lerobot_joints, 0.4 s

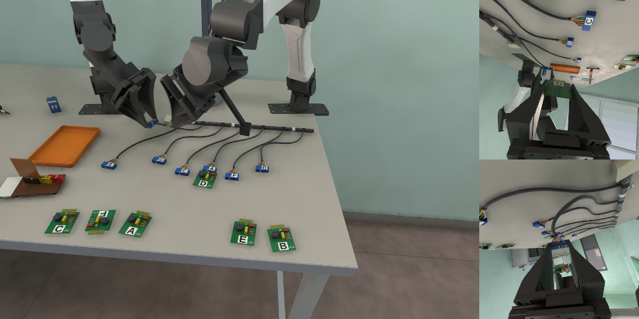R joints 21 -31 145 27 61 -23, 265 -149 82, 34 65 -68, -83 54 10, 31. L joints 38 29 73 62 39 -69, 346 -56 131, -34 -72 -61, 91 -42 -1, 44. Camera 901 11 463, -77 9 -63, 8 100 4
{"right_j1.pos": 20.9, "right_j2.pos": -31.4, "right_j3.pos": 145.3, "right_j4.pos": 26.9, "right_j5.pos": 60.8, "right_j6.pos": -22.8, "right_grip.pos": 42, "left_j1.pos": 37.9, "left_j2.pos": 29.1, "left_j3.pos": 73.5, "left_j4.pos": 61.6, "left_j5.pos": 39.4, "left_j6.pos": -69.1, "left_grip.pos": 58}

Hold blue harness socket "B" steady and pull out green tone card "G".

{"right_j1.pos": 20.9, "right_j2.pos": -31.4, "right_j3.pos": 145.3, "right_j4.pos": 26.4, "right_j5.pos": 60.8, "right_j6.pos": -22.7, "right_grip.pos": 28, "left_j1.pos": 38.1, "left_j2.pos": 29.1, "left_j3.pos": 73.4, "left_j4.pos": 61.8, "left_j5.pos": 39.4, "left_j6.pos": -69.3, "left_grip.pos": 45}
